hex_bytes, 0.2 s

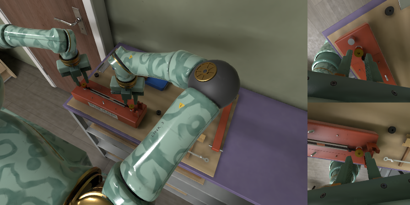R -82 606 386, 0 100 0, 100 0 -6, 28. L -295 621 492, -1 100 0, 93 1 36, 28. Base. Camera 739, 1 85 53, 100 -1 0

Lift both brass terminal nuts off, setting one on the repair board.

8007F97F67EC808D9ABF48018068027FF7EDDAFBEF800800800
